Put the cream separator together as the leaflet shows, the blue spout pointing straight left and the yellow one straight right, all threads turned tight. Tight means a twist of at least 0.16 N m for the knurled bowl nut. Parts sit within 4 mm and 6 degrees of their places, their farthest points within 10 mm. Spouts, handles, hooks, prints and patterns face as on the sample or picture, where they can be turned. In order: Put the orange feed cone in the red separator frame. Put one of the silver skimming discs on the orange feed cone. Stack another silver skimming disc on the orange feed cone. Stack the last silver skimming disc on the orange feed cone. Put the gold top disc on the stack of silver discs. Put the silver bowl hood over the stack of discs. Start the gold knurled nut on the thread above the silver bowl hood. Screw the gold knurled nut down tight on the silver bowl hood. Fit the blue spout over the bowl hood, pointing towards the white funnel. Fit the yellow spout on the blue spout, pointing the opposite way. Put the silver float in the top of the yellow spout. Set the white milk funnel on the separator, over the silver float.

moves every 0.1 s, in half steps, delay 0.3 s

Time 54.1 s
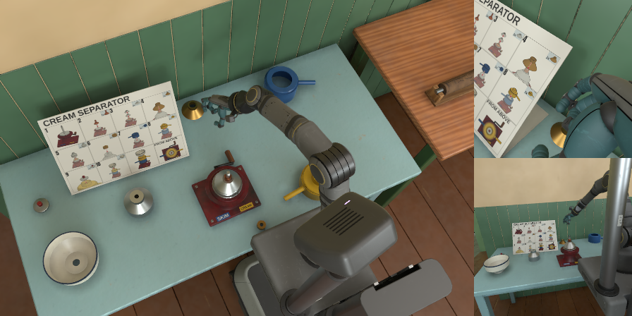C566 R495830437464590476445500583028t513511591i513567592m505537562e569761364

R458570610503532497500
R460586600503530497500
R466598591503528497500
R470612577504522499500
R476620564504518499500
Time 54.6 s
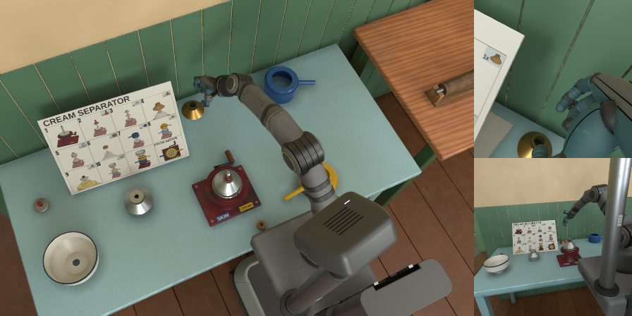C566 R487841458462591484463501593028t513511591i513567592m505537562e555776378

R481624549502514499500
R486622536502512499500
R492606523
R497582514
R499550507
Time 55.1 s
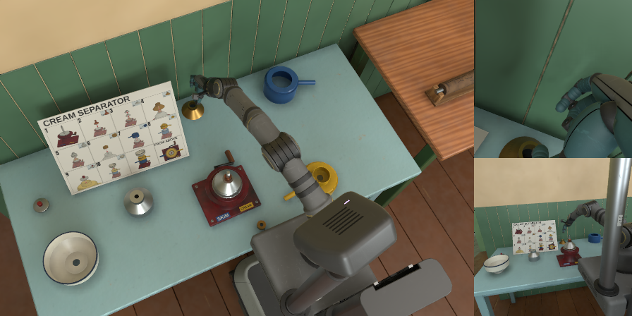C566 R482864471462592490475500597028t513511591i513567592m505537562e546798387

hold
hold
hold
hold
hold
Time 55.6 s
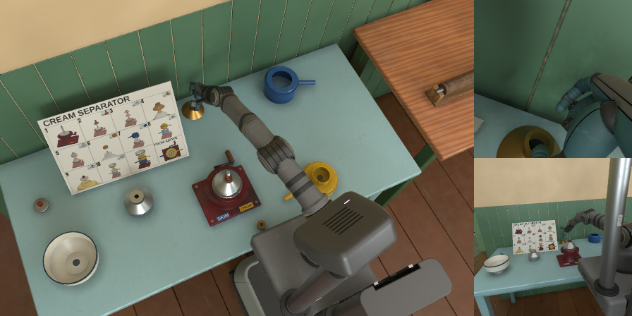C566 R481875473462592491477500597028t513511591i513567592m505537562e545806389

hold
R502498499
R504498499
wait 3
R501518502
R503538501500502500500t500502500i500497500
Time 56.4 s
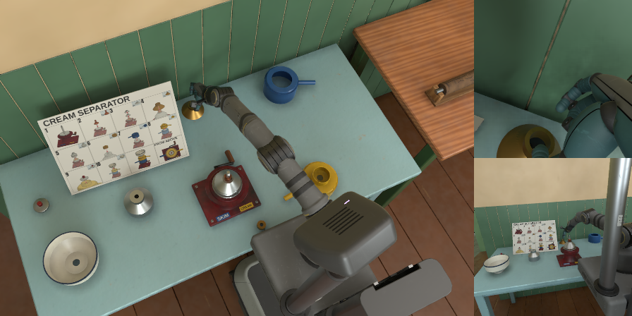C566 R481875473462592491477500597028t513511591i513567592m505537562e545806389

R503548501t500505500i500495500
R502542499i501495500
R500526500t501504500i501495500
Ri501495500
Rt500499500i500494500
Rt500497500i500499500
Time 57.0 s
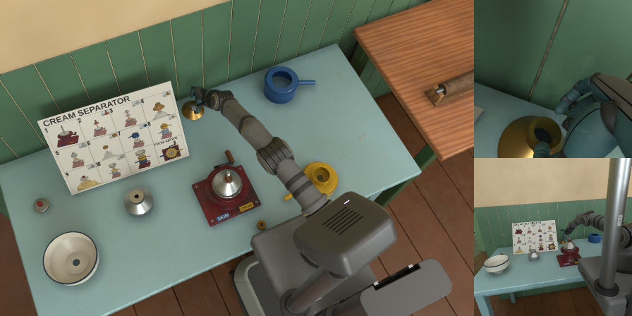C566 R481882473462592492478500597022t513515591i514563592m505537562e545811390

Rt499500500i500498499
Rt500504499i501497498m500500497
Rt500506499i501495498
Rt500504499
R502492499t501506499i501493498m500500497
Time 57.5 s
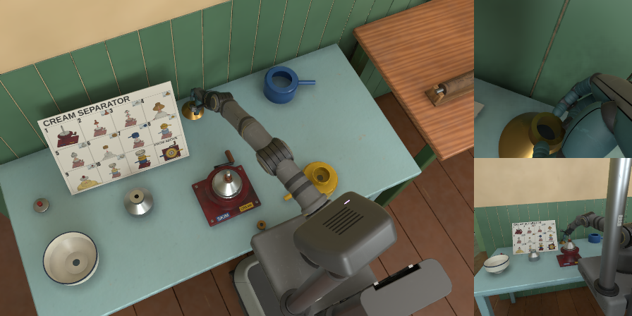C566 R481883473462592492478500598019t513515591i514558591m505537561e545811390

R502478499i501492498
R505456491500496500500m500500497
R510434481500494500500t500505498m500500497e502432484
R516412465500490500500
R523398444500484500500
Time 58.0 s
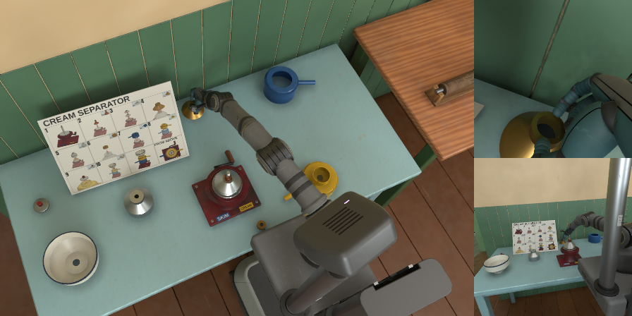C566 R481881473462592492478500598018t514517591i514558592m505537557e545809390

R530394425498478501500m500501498
R535396410497474499500
R539404398497470499500
R541412393499468498500
R543420388499466498500
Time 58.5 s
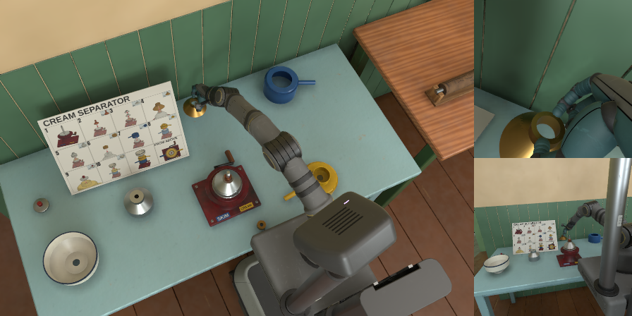C566 R486862461463592487467499594018t514517591i514558592m505538553e552786383

R544426385500464500500
R545430381498464501500
R547434380498464501500
R546438378497464499500
R548444377499464498500
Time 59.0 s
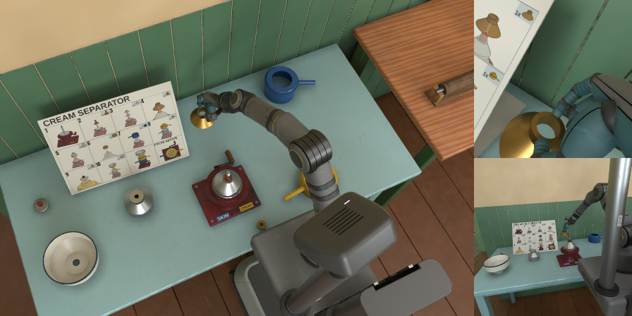C566 R493847441466592481449499586018t514517591i514558592m505538553e567766372

R549450375499462498500
R549454375497462499500
R548460373497462499500
R549466375497462499500
R544476385498466501500
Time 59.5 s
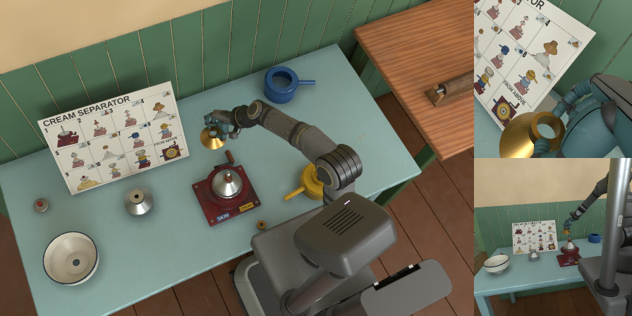C566 R503835416472592473429499570018t514517591i514558592m505538553e578756354

R538488403498470501500
R526498431498478501500
R515500462
hold
hold
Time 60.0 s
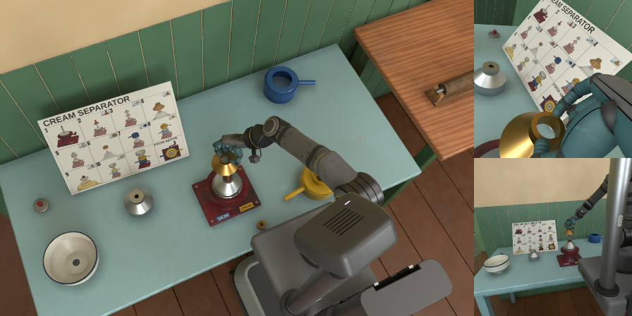C566 R512830391480592467414499551018t514517591i514558592m505538553e585754337

hold
R501500502
hold
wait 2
R501500502
hold
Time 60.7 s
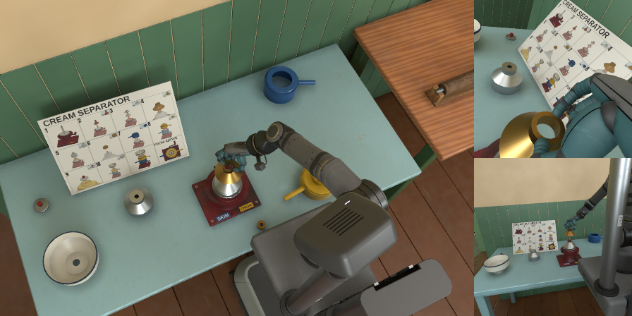C566 R513830389481592466413500549018t514517591i514558592m505538553e586754336

hold
R501516504498500501500t498505497
R501532504496500501500
R501544504
R501550504
R501550502
R503552501
R503550501
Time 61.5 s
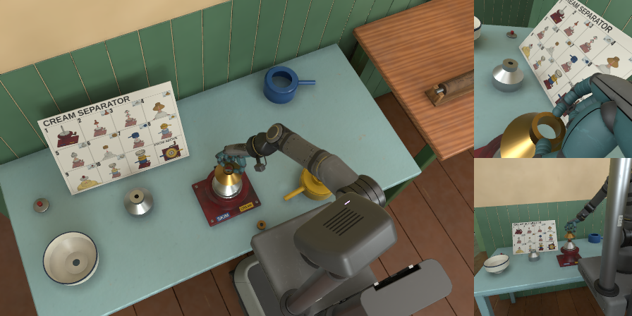C566 R513837389480591464413500549018t513518591i514558592m505538553e584754340

R501546502
R501540502
R500532500
Rt501505498
R501510502
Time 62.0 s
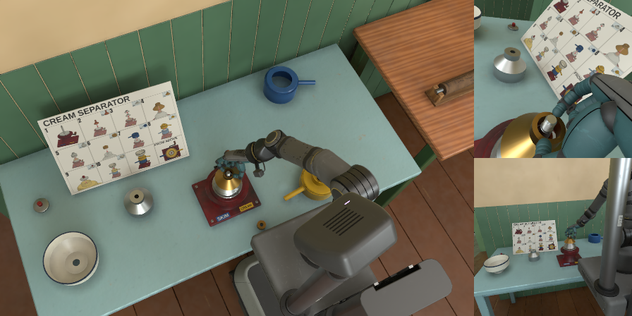C566 R513847389480591464413500549018t513518591i514558592m505538553e581755346

R501502502
hold
hold
Rt500502499i501496499
Rt499500500i500499500
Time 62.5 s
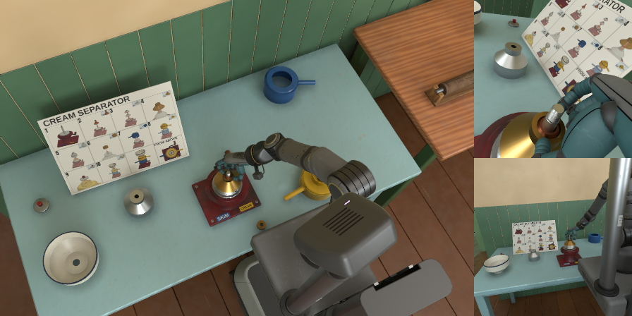C566 R513848389480591465413500549018t513518591i514558592m505538553e581755348

Rt500499500i500501500
Rt500498500i500502500
Rt500497500i500502500
Rt500497500i500503500
Rt499495499i499506499m500499503
Rt500498499i499505499m500499506
Ri499503499m500499506
Rm500500505
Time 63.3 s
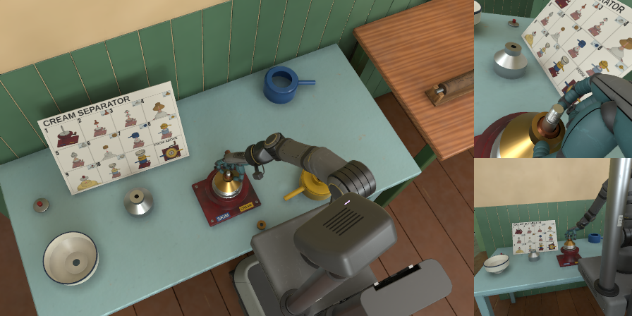C566 R513848389480591465413500549025t513513591i514563592m505537554e581755348

Rm500500504
hold
hold
R501486502
R501472502
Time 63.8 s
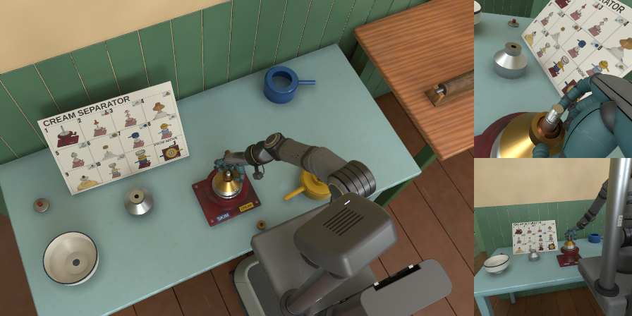C566 R513848389480591465413500549026t513512590i513566592m505536562e581755348

R501452502
R503442501
R500442500
R500452500
R500468500
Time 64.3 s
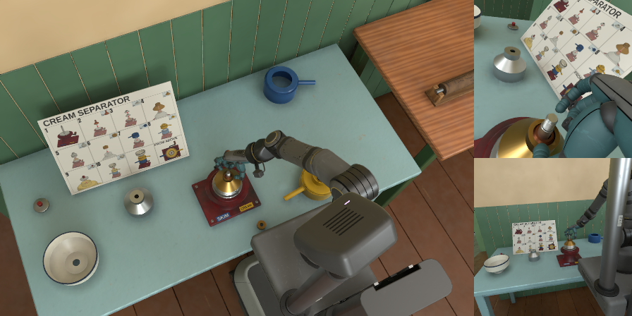C566 R513842389480591465413500549026t513512590i513566592m505536562e582754344

R501484502
hold
hold
hold
Rt500500501i500500501m500500501
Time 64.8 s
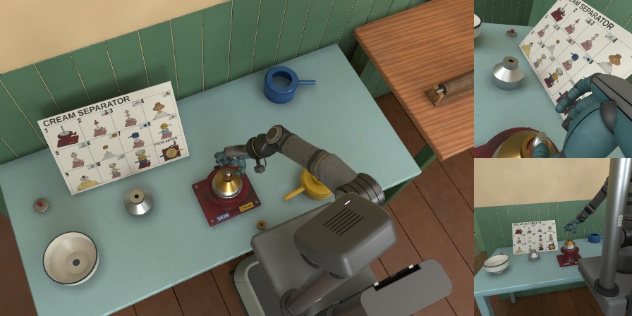C566 R513836389480591465413500549026t513512590i513566592m505536562e584754340

Rt502497507i500505508m500501510
Rt501490512i502514513m499508527
Rt501482511i503518510m498532539
Rt499481506i504513505m499550531
Ri503506501m500538515
Rt499494500i502504500m500522502
Rm500511499
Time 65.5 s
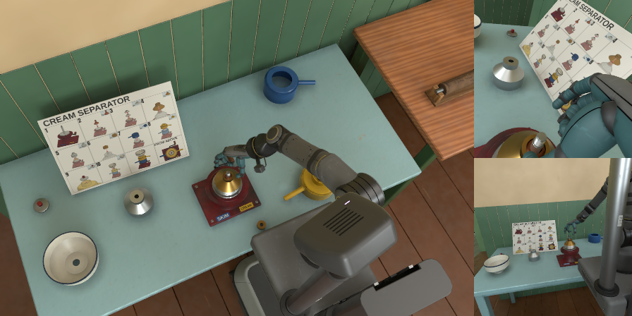C566 R513836389480591465413500549067t514495604i516586605m503564603e584754340

Rt499499500
Rm500504500
hold
hold
R478496498500502500500t500505501i500494500m500494500
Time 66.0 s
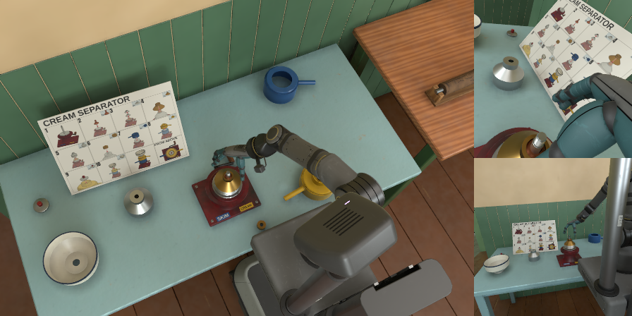C566 R513836389480591465413500549081t513489603i517588605m504589605e584754340

R452492493500504500500t500511501i500489500m500488500
R416488490502506499500t500514501i500488500m500488500
R392484488502508499500t500506500i500496500m500495500
R373482484502510499500t500505500i500498500m500495500
R365482481502510499500t500504500i500496500m500498500
R361486481502512499500t500502500i500499500
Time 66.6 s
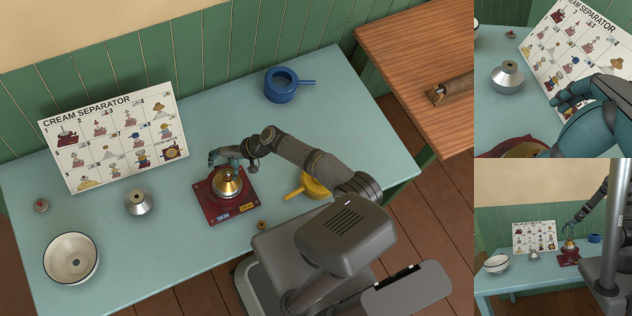C566 R505835388480592465414500551063t513501605i517576605m504578605e582754343

R361492481503512501500m500499500
R359502481503512501500
R361514481503510501500
R363530482503510501500m500499500
R370548483504510500500
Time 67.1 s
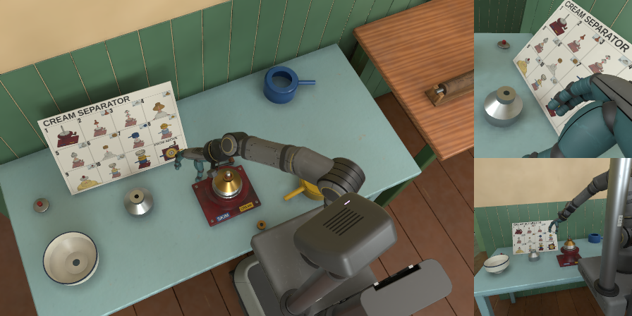C566 R477832385479592468418501557058t513504604i517575605m504576605e571757353

R384570484504510500500
R400590486504510500500
R423608490
R443614493502506499500
R464604497
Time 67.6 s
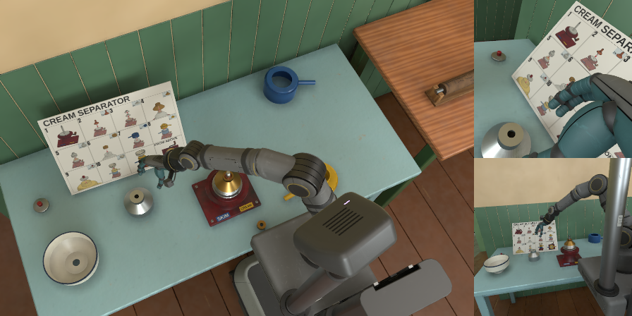C566 R451841381477593471422500562058t513504604i517575605m504575605e550768356

R480582499
R492552501
hold
hold
hold
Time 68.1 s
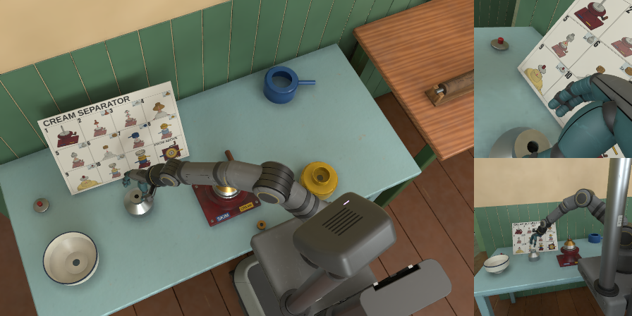C566 R441861379477593472424500565058t513504604i517575605m504575605e538779357

hold
R503520503
R503538503501500502500t500503500i500497500m500497500
R503548503t500505500i500495500m500495500
R503542501t500505500i500495500m500495500
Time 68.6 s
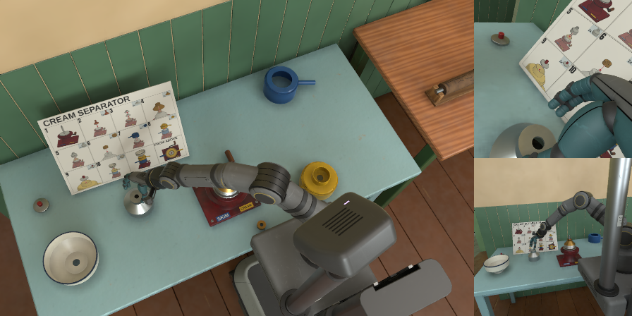C566 R440864379477593472424500565058t513504604i517575605m504575605e537780357

R503526501t500505500i500495500m500495500
R501514502t500504500i500495500m500495500
R501504502t500504500i500495500m500495500
Rt499500500i500495500m500495500
Rt500499500i500495500m500495500
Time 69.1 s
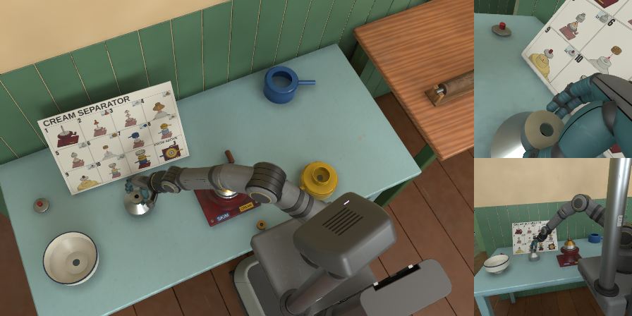C566 R441871380476593473424499565045t513510604i517568605m504568605e535783359

Ri500495500m500495500
Rt500505500i500499500m500499500
Rt500512499i500496499m500499499
Rt501519497i500493498m500497498
Ri500491498m500495498
R501490502t501518497i500489498m500493499
R503478501t501517497m500493499
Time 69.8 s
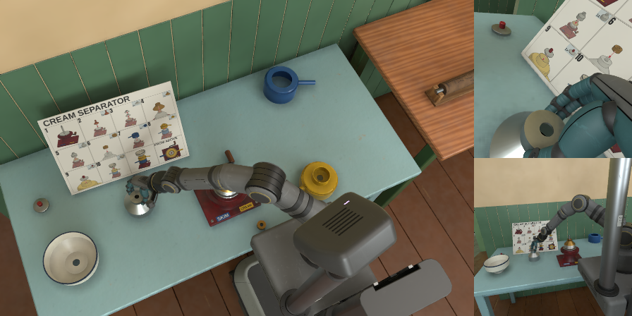C566 R441871380476593473424499565038t513513604i518563605m504563605e535784359

R505452502
R512422502
R524396506
R540378508500498500500
R558372509500496500500
R573374510500494500500
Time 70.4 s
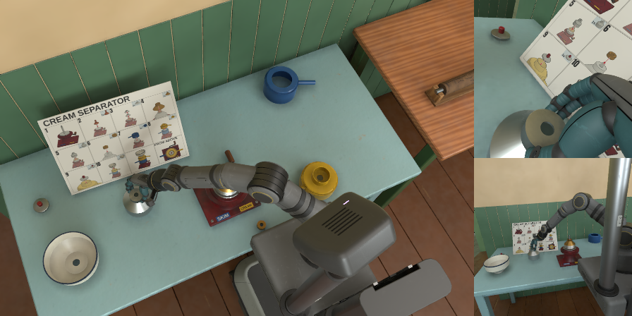C566 R442862380476593473424499565038t513513604i518563605m503563606e539778357

R587382512500492500500
R598392514500492500500
R610404516499492498500
R618414515499490498500
R625424516499490498500
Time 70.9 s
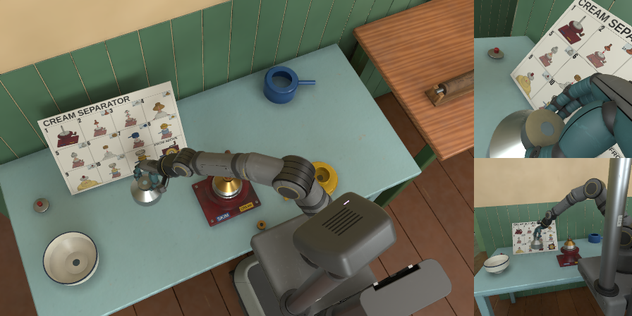C566 R454840382477593472422499562038t512513604i518563605m503563606e557763356

R630432517500490500500
R634442517498490501500
R637450518498488501500
R639460519497488499500
R639470519500488500500
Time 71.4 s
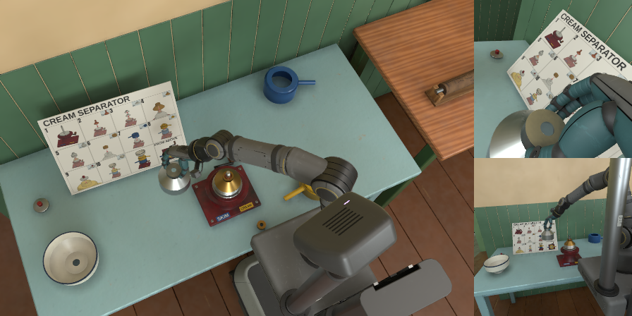C566 R478824385479593471418499558038t512513604i518563605m503563606e577755347

R628482518500490500500e551500449
R607496515500490500500
R575502511
R544504508
hold
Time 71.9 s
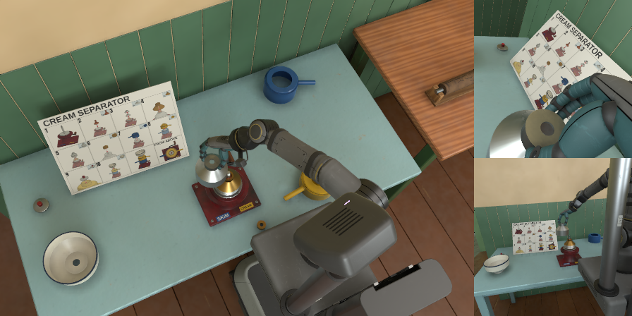C566 R505817388480593470414499552038t512513604i518563605m503563606e589754334

hold
hold
hold
R503518501501500497500
R502538499505500496500
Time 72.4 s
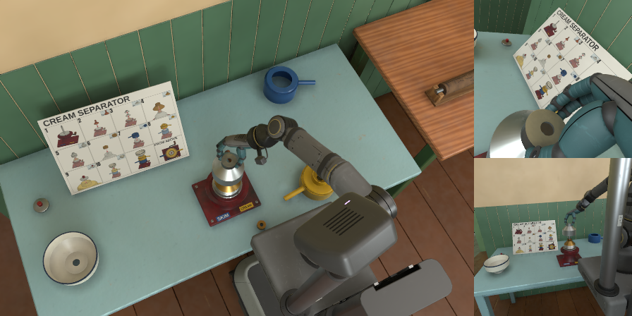C566 R513818389481593469413499549038t512513604i518563605m503563606e590754333

R502558499
R503566501
R503570501t503517497
R503570501
R501570502
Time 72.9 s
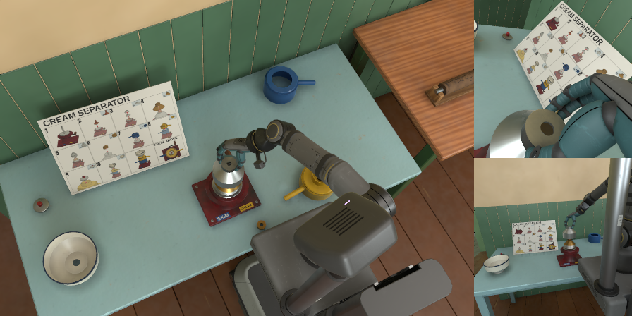C566 R513826389483594471413500549038t512513604i518563605m503563606e589754335

R501566502
R501554504
R503540501
R503524501
hold
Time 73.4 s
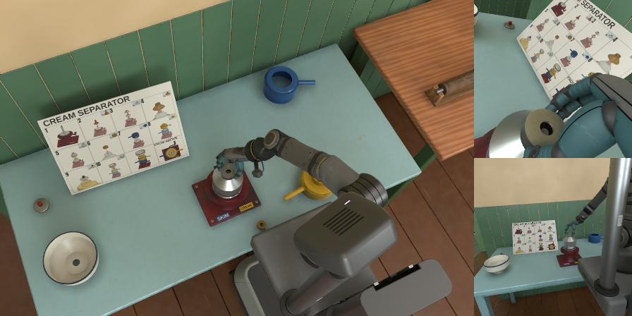C566 R513840389483594471413500549038t514512604i518563605m503563606e585754341

hold
hold
Rt500517497
hold
R501500502t500509499i500494499m500497499
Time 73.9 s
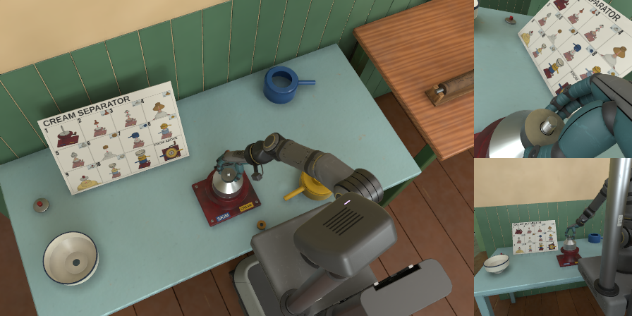C566 R513844389483594471413500549038t514512604i518563605m503563606e584754343

Rt501500500i500500501m500499500
Rt501499500i500501500m500501500
Rt501499500i500502500m500502500
Rt501499500i500502500m500502500
Rt500498500i500503500m500503500
Rt500494500i500506500m500507500
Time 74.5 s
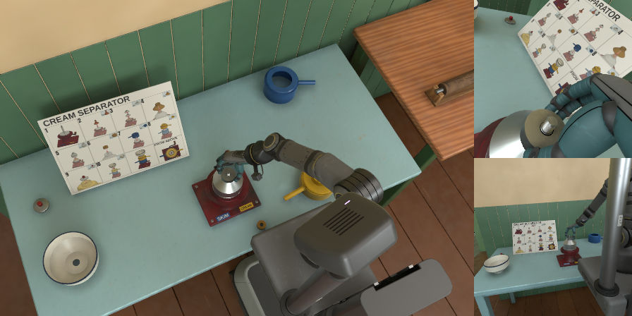C566 R513844389483594471413500549043t514510605i518565606m503565606e584754343

Rt499496500
Rt499499500i500504500
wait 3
R500478500
R500456500
R501442502
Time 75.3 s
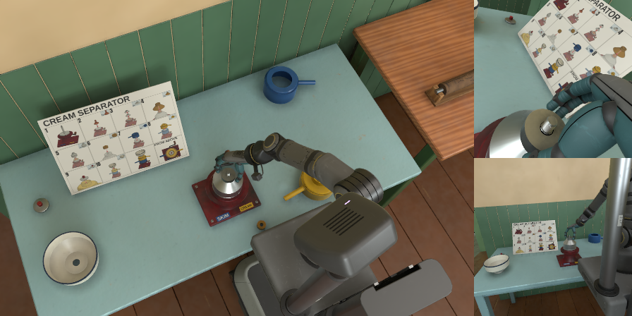C566 R513844389483594471413500549052t513507605i518571606m503572606e584754343

R501442502
R501458502
hold
hold
hold
